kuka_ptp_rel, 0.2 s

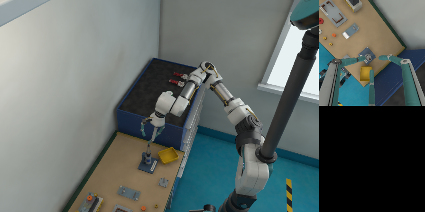R joints 118 48 -97 127 95 -85 156, 548 -140 261, 25 3 -97, 20 -98 2, 50, tips 0 -29 199, 28 16 200, -28 16 200. Torso joints 303. Camera 357 721 1340, 12 -72 -69, -98 -20 4

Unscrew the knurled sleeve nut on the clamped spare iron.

PTP_REL {A1 -1.91, A2 -2.55, A3 -2.01, A4 -4.62, A5 2.99, A6 -0.18, A7 1.96}
GRIP(30.8)
SET_thumb({thumb_x 0.0, thumb_y 6.8, thumb_z -1.0})
SET_index({index_x -7.9, index_y -4.2, index_z -1.4})
SET_middle({middle_x 7.9, middle_y -4.2, middle_z -1.4})
SET_torso({t1 -1.1})
